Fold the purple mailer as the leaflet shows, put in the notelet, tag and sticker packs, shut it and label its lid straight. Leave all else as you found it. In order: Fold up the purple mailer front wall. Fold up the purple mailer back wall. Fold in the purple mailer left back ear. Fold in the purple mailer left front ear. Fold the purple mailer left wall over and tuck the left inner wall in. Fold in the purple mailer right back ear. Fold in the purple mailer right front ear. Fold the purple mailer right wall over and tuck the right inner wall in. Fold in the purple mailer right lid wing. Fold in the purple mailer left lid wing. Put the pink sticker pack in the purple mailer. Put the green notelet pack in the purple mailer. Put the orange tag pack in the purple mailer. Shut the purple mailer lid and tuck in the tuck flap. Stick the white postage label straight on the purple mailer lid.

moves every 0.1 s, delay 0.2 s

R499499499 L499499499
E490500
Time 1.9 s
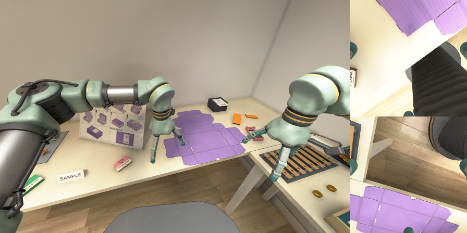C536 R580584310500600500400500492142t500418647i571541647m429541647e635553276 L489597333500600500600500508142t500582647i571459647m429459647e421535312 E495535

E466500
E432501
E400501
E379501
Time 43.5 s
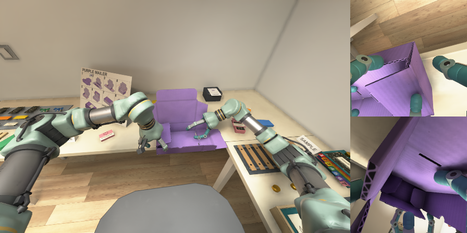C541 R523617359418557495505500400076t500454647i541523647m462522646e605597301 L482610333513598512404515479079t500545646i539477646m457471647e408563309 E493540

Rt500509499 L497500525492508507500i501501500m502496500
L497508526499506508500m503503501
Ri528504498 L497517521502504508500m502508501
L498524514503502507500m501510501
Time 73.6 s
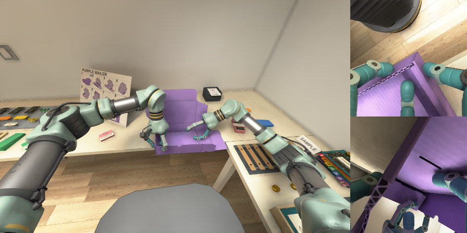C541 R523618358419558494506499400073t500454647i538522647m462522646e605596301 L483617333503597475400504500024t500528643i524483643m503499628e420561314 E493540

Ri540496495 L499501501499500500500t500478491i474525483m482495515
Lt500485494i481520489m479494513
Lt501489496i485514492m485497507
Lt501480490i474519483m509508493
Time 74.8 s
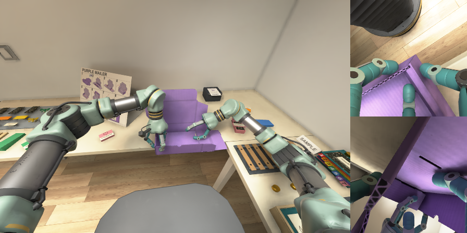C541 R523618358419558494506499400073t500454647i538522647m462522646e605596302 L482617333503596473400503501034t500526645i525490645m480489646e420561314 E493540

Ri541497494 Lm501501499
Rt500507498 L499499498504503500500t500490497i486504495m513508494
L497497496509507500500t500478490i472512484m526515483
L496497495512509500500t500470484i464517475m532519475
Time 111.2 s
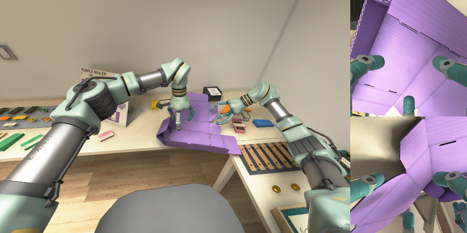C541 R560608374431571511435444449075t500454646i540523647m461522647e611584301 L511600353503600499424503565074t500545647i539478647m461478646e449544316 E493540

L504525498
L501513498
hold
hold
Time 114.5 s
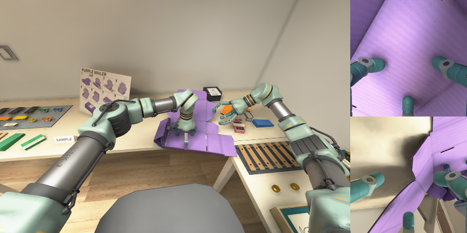C541 R564609375431571511435444449075t500454646i540523647m461522647e612583301 L513625352501600500414501550073t500544647i537477646m461476647e450561317 E493540

L482511498500495501500
L487511499500497501500t500504500m501502500
L492511499t500503500
Li505502501m499500500
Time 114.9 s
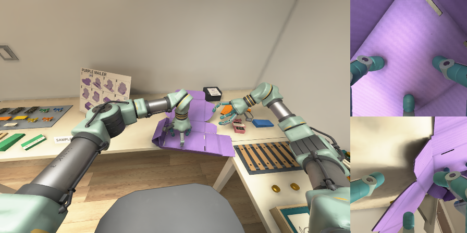C541 R564609375431571511435444449075t500454646i540523647m461522647e612583301 L508625352501600500410501544071t500545647i539477647m464480647e446562317 E493540

hold
Lm498499500
Lt500501500m497499501
Lm496499501
R498498500 Lm496498502
Lt500500501m495498502
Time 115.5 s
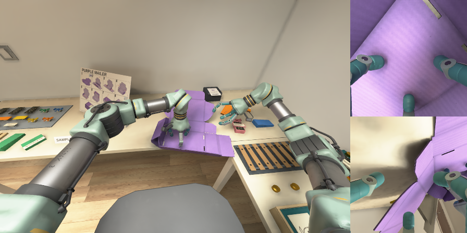C541 R565609375431571511435444449075t500454646i540523647m461522647e612583301 L507625352501600499410501543072t500546646i539478646m464480646e446562317 E493540

hold
Li504502502m494497502
Li504502502m493497502
Lm492497501
Lm492496501
Lm491496501
R494500501498503500500
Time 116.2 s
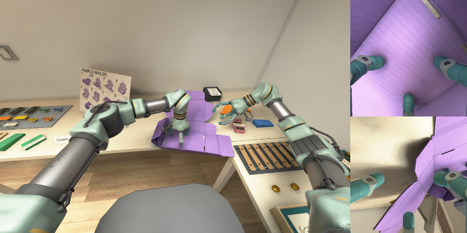C541 R564608375431571511435444449075t500454646i540523647m461522647e612583301 L507625352501600499410501543073t500545647i539477647m463479646e445562317 E493540

R485502505494506499500 Lm492496501
R472503509491509499500e480507514 Lt500499500
R461504511489510498500
R455503512491509498500
R454502511494506499500
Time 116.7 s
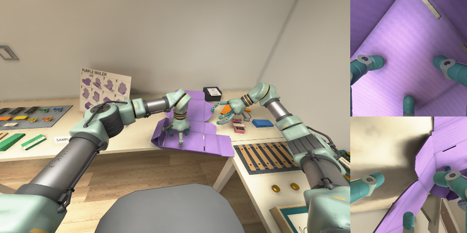C541 R560609377432572511431442456075t500454646i540523647m461522647e608585304 L507625352501600499410501543075t500545647i539477647m460477646e445562317 E493540

R457499506499502500500
R463496500504497501500
R471493493509491501500
R479491487513487502500 Lm496499501
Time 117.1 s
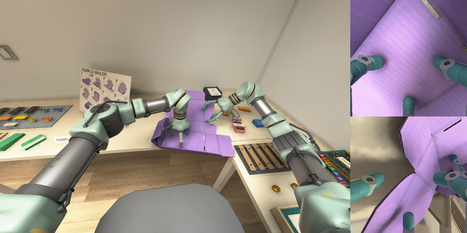C541 R547610380433574510429440464075t500454646i540523647m461522647e601586309 L507625352501600499410501543076t500545647i539477647m459476646e446562317 E493540

R487490483517484502500 Lm497499501
R491490480518483503500
R492492479519482503500 Li504503501m498499501
R492494479519481502500t500504501 Lm499499501
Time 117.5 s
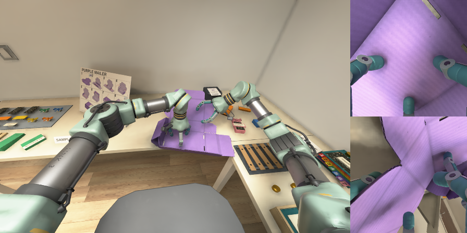C541 R541607377431571512435445448076t500453646i540523647m461522647e603589307 L507625352501600499410501543076t500546647i539478647m459477647e445562317 E493540

R493496479520481502500
R494497478520481502500t500505500 Li503502501m500499501
R494499478520482502500t500506500 Li503501501
R495500478520482502500e508513485 Lm500498501
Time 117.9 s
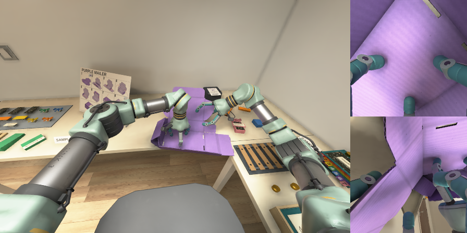C541 R539606371427567513447457427076t500453647i540523647m461522647e607592302 L507625352501600500410501543076t500546647i540478647m459478647e445562317 E493540

R495502479520482502500 Lt500498500m501498501
R495503478520482502500
R496506477521483502500t500503499 Li502501501m502498501
R496509476521484502500t500502499 Li502501501
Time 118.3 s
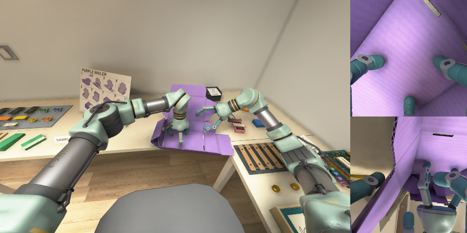C541 R538606365423563514463474411073t500456647i540523647m461522647e610596297 L507625352501600500410501543076t500545647i540478646m459477647e445562317 E493540

R496514477519485501500
R495517481516488500500t500501500 Lm503499501
R495521487511491499500t500501500
R495524493t500501500 Lm504499501
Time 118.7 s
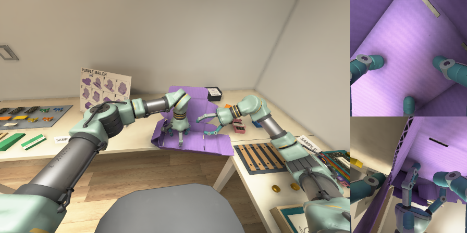C541 R537609358420559514479494402073t500456646i540523647m461522647e613600290 L507625352501600500410501543076t500545647i540478646m459477647e445562317 E493540

R496525497502498499500
R497525499 Li501501502
R498519499499501500500 Lm505499501
R499513499
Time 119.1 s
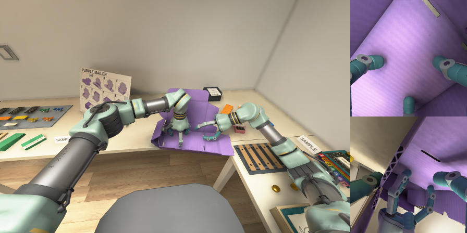C541 R536616356420558514484502401075t500454647i540523647m461522647e613603288 L507625352501600500410501543076t500545647i540478646m459477647e445562317 E493540

hold
Rt500504499i506500501 Li500501501m506499500
Ri508500501 Lt500499499
Rt500505499i510500501 Li500500501m506500500
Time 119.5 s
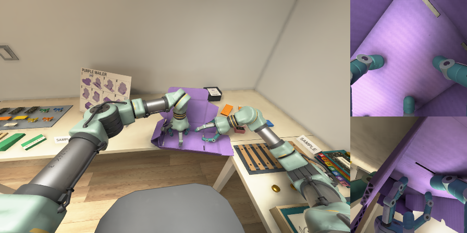C541 R536619356420559514484502401071t500453647i532522646m461522647e613604287 L507625352501600500410501543075t500545647i540478647m459477647e445562317 E493540

Ri512501501 Lm507500500
Ri513501501 Lt500501500i499500501
R498505498t500506500i514501502 Lt500501501
R498505496i515501502 L498510497m507499500
Ri517501501 L499502497m508499500
Ri518501501 L500491497i498500501
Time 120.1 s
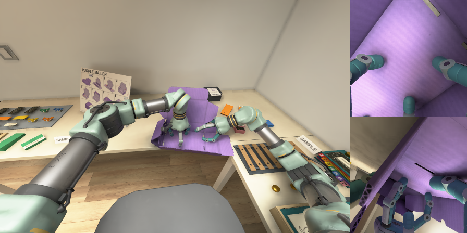C541 R536619356420559514484501401071t500454647i533522646m461522647e613604287 L507625352502600500410502543074t500544646i540478646m460477647e445562317 E493540

Rt500507499i519502501 L500472495501501501500t500502500m506500500
Ri520502501 L498451492502502499500t500501500
Rt500507499i522502501 L492434487504504497500m497501500
Rt500507499i523502500 L484430480505506494500i500500499m495501500
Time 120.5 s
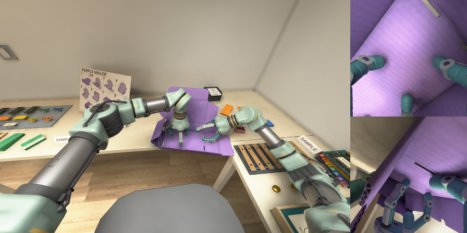C541 R536619355420559514484501401071t500454647i533522646m461522647e613603286 L507621351500600500410501544071t500545647i539478647m466476647e445558316 E493540

Rt500508499i524503500 L473438476507506490500
Ri525503500 L463452473508504484500m497500500
Ri526504500 L456468473509502480500
Ri527504500 L452482474510500477500
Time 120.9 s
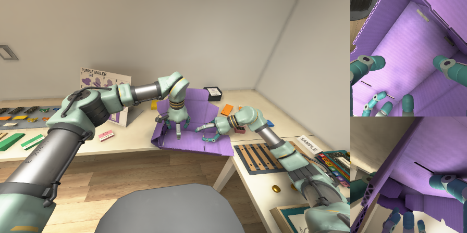C541 R536618355420559514484501401070t500454647i533521646m461522647e613604286 L502601346508600506413504549073t500545647i538478647m462478647e430548315 E493540

R498506497i528505499 L454492476510497477500
Ri528505499 L458499479510495477500
Ri529505499 L467504482510492477500
Ri530506499 L474507486509490478500
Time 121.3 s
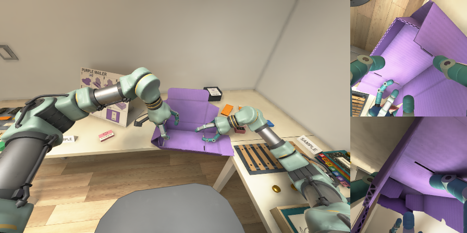C541 R537618355420559514484501401070t500455647i534521646m461522647e614604286 L489595339531594516415520549073t500545647i538478646m462478647e404558307 E493540

Ri531506499 L481510488509488479500
L486512491508486479500
Ri532507498 L489514492508485479500
Ri533508498 L490515493508485479500
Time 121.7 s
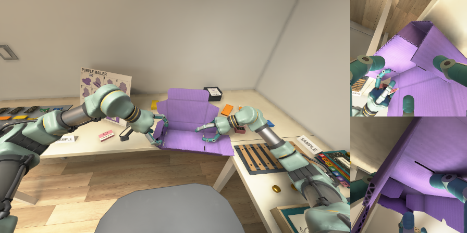C541 R537618355420558514483501401071t500455647i535521646m461522647e614604287 L482598335549582529417535543073t500545647i538478646m462478647e389573295 E493540

Ri534508498 L490515493508485480500
Ri535508498 L491515492508485480500
L492517493508485480500
Ri536509497 L493522493509486480500
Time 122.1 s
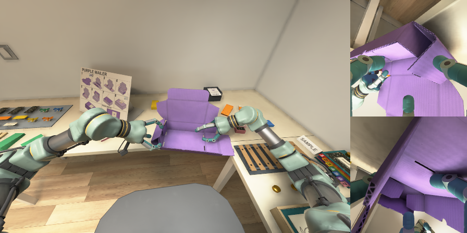C541 R537618356420558514483501401071t500455647i535521646m461522647e614604287 L479602334560567544420550533073t500545647i538478646m462478647e382588282 E493540

Ri537509497 L494526494508489483500
Ri538510497 L496529495508493488500
L498524497506497493500
Ri539511496
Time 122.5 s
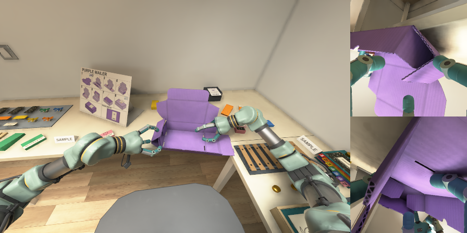C541 R537618356420558514483501401071t500455647i535521646m461522647e614604287 L477609333565550558427563527073t500545647i538478646m462478647e380604267 E493540

hold
Ri540511496
Rt500506498i540511495
Ri541512495
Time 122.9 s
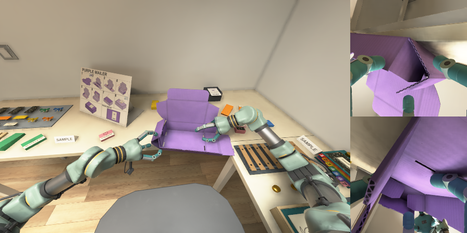C541 R537618356420558514483501401071t500456647i536521646m461522647e614604287 L476613332566544561429565529073t500545647i538478646m462478647e380608262 E493540

hold
Ri541512495
Ri541512495
L502499500
Rt500505500i542512495 L503499501
Ri542512494
hold
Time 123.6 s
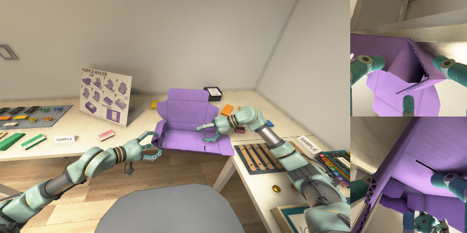C541 R536618356420558514483501401071t500456646i536521646m461522647e614603287 L477614333566544561430565529073t500545647i538478646m462478647e381608262 E493540

R500508497
Ri542513494
hold
Rt500504500i543513494 L501499500500501499500
L504499505500507499500
Ri543513493 L507499511500513499500
Rt500504499 L511497516499515500500
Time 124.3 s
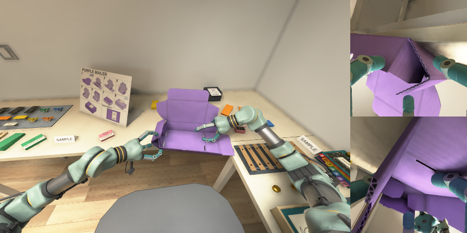C541 R536618356420558514483501401072t500456647i537521646m461522647e614604287 L477614333566544561430565529073t500545647i538478646m462478647e381608263 E493540

L514494518497513503500
L516492516493508508500e510474542
L517492513490502514500i500499500e518471550
Rt500503499 L517493510488497518500t500499500e523469553
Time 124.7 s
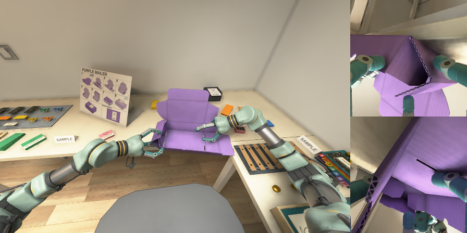C541 R536618356420558514483501401072t500456647i538522646m461522647e614604287 L481613337574546550434565538074t500546647i539478646m462478647e382602271 E493540

L517494507488493520500e529467554
L517496505487492520500
L516497503486492520500i498499501
Rt500504500 L516498501485492520500
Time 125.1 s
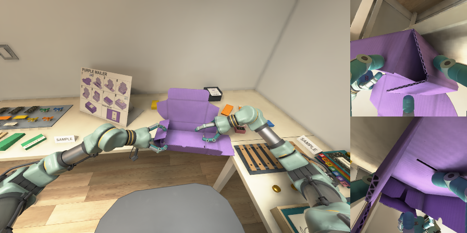C541 R536618356420558514483501401073t500455646i538522646m461522647e614603287 L485612340563564544423556529075t500546647i540478646m462478647e389592287 E493540

L515498500484492520500t500498500
L515498500484493519500i497499500
Ri542513493 L513499499486494517500
L510499499490495513500
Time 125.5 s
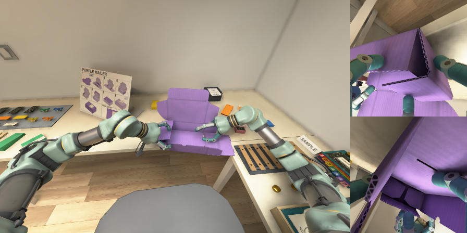C541 R536618356420558514483501401073t500455647i538522646m461522647e614603287 L489612340544582537410542515075t500546647i540478647m462478647e400580301 E493540

L506499499
Li497498500
L502499499499499501500t500497499
Ri542514493
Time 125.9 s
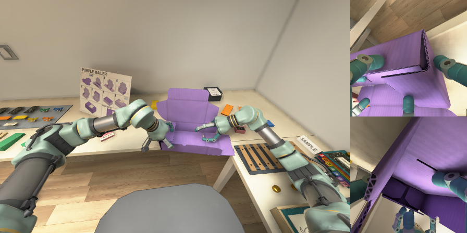C541 R536618356420558514483501401073t500455647i538522646m461522647e613603287 L491612340531590529405531507075t500546647i540478647m462478647e407574306 E493540

Li497498500
L501499500
L500500500499501500500t500499500i498499500m504503500
L499502499497506502500i499500500m510506500
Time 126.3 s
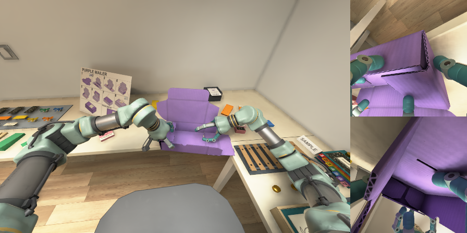C541 R536617356420558514483501401073t500455647i538522646m461522647e614603287 L492612340531591529405530506074t500545646i539477647m461478647e407574306 E493540

L499506499493511505500t500500501m510506500
L498509499489512509500i500500499m511506500
L499511499486511513500m511506500
L498512500485510515500t500491498i489507498m508504497
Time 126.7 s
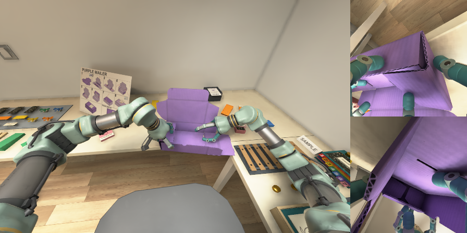C541 R536617356420558514483501401073t500455647i538522646m461522647e614603287 L491613340530593523405528512068t500546647i539477647m469482647e409572307 E493540

L498512499484510516500t500476493i471517491m524514487
L497512499484510515500t500464486i458525479m537522474
L497510499484510514500t500468487i462522478m532520476
L497508500485510512500t500469486i466521478m518512490
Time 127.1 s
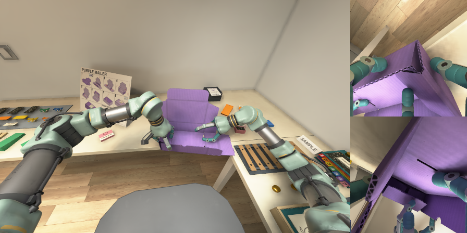C541 R536617356420558514484501401073t500455647i538522646m461522647e613603287 L490617339517598505403515519038t500533644i526484644m486490641e417566312 E493540

L498508500485510510500t500470486i467526477m499502507
L498509500487510508500t500471486i469528476m492498512
L498510500489509506500i470529475m492499508
L499509500493507503500t500479489i476525480m497502501
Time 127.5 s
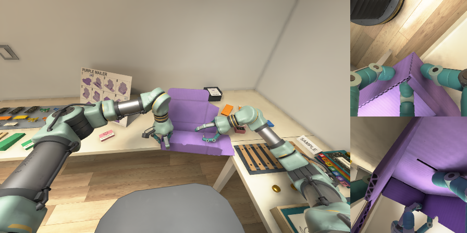C541 R536618356420558514483501401073t500455647i538522646m461522647e614604287 L488619338503599487404506529019t500524643i518485642m506500633e425561315 E493540

L500508500496505501500t500479489i474524478m505507494
Ri541514493 L500508500498503500500
Lt500484493i475515484m512509487
Lt500486495i477514486m510508489
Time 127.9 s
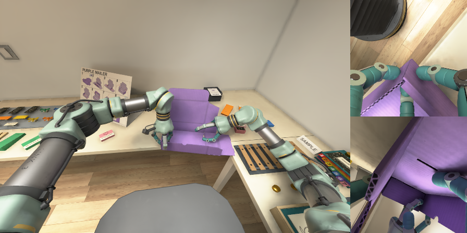C541 R536618356420558514483501401073t500455647i538522646m461522647e614604287 L487620338498598480407505536012t500519640i517489641m501498637e428559316 E493540

Lt500486494
Li477516485
Li478515486m508508491
L502506500t500489496i481513489m505507494
L501504500t500492498i485511492m501505497
L501503500t500495499i488509495m499503499
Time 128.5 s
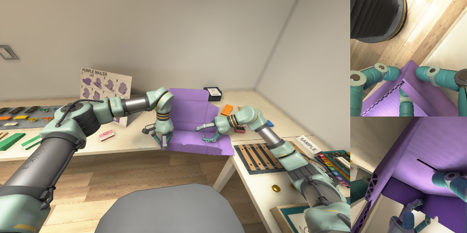C541 R536618356420558514483501401073t500455647i538522646m461522647e613604288 L487621338497598479407505536012t500520641i516488641m503498636e428560316 E493540

L500501500t500496499i491507496m497501501
L499499500t500496499i493506497m496500502
L499498499t500497499i494505498m496500502
L498497499t500491498i490507497m502504500
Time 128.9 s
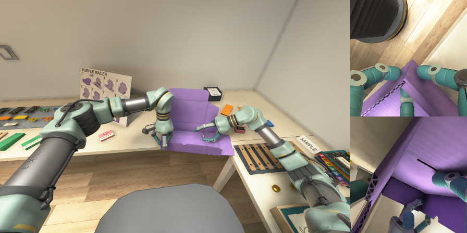C541 R536617356420558514483501401073t500455647i538522646m461522647e613604287 L487620338497598479407506537013t500521642i516489642m500497637e428559315 E493540

Lt500492498i491507497
Lt500492498i491506497
Lt500492498i491507496m504504498
hold
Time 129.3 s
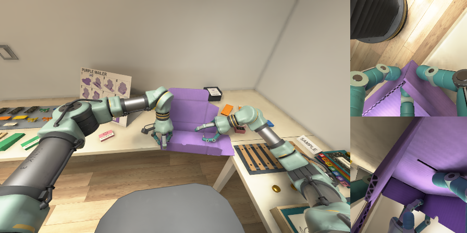C541 R536617356420558514483501401073t500455647i538522646m461522647e613603287 L487620337498598479407506537011t500520643i515489643m500498639e427559315 E493540

Lm504504497
hold
R500508497t500503500
R500503499500498499500i541513494
R502496501500496499500
R509489504500496500500t500503499
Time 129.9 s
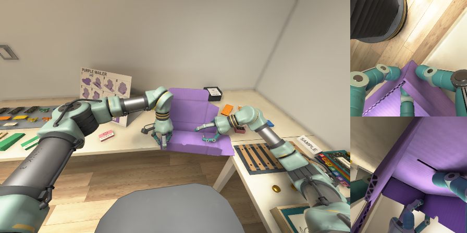C541 R536617356420558514483501401073t500455647i538522646m461522647e613603287 L487620337498598479407506537011t500519644i515488644m500497639e427559315 E493540

R517483505500496500500i537511493
R528478507t500503499i517504497m503499499
R537473506t500508498i485491499m513493497 L499499499i492507496m505504496
R546466504t500519495i458480495m526485491
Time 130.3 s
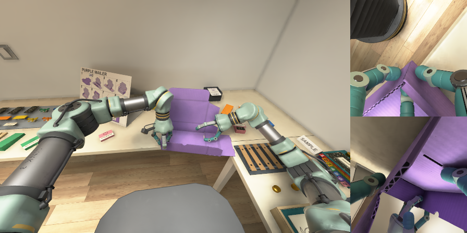C541 R539614357419558510488500401085t500458646i557530646m461522647e615599289 L487620337498598479407506537011t500519644i515489644m500497640e427559315 E493540

R551461499t500529490i444473485m537478482e521472495
R549463494499501499500t500489503i497501501m488507503 Lt499495498i493506497m504503497
R542472488496503498500 Lt499498499i497503499m501501499
R526487481491507497500t500477506m472516509 Lt499498499
